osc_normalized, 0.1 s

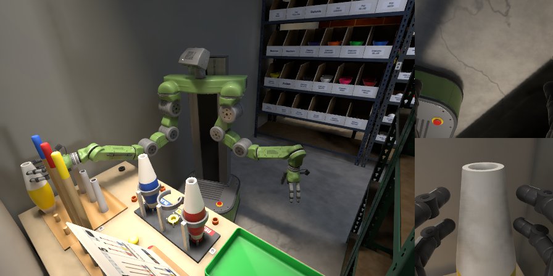R 746 -538 834, 82 -58 0, -58 -82 0, 62, tips 18 -39 146, 18 39 146, -18 39 146, -18 -39 147. L 187 561 513, 0 0 -100, 94 33 0, 126, tips 18 74 147, 18 -74 147, -18 -74 147, -18 74 147. Base. Camera 1194 445 1341, -84 -31 -45, -32 95 -5

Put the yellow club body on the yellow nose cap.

[0.000, 0.000, 0.000, 0.000, 0.000, 0.000, 0.33, 0.000, 0.030, 0.000, 0.000, -0.034, 0.000, 0.000, -0.030, 0.000, 0.000, 0.031, 0.000, 0.000, 0.000, 0.000, 0.000, 0.000, 0.000, -1.00, 0.000, 0.000, 0.000, 0.000, 0.000, 0.000, 0.000, 0.000, 0.000, 0.000, 0.000, 0.000, 0.000, 0.000, 0.000]
